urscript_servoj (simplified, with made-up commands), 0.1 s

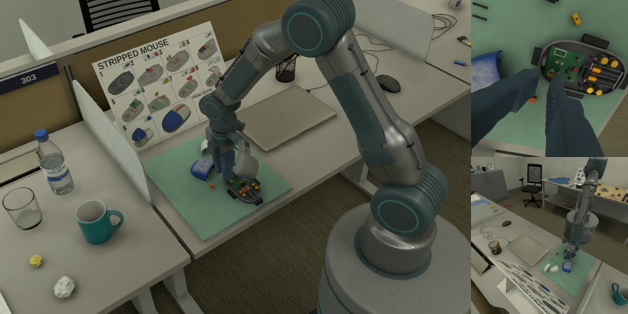R joints -18 32 114 1 35 -73, 494 151 46, -2 0 -100, -100 -1 2, 15. Torso joints 83. Base. Camera -283 645 981, 60 -41 -69, -58 -81 -3
servoj([-0.3122, 0.5520, 1.9943, 0.0098, 0.6119, -1.2728])
rq_move(211)
set_torso([0.083])
set_base([0.000, 0.000, 0.0000])

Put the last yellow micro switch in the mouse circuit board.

servoj([-0.3054, 0.5284, 1.9934, 0.0075, 0.6382, -1.3081])
set_base([0.000, 0.000, 0.0002])
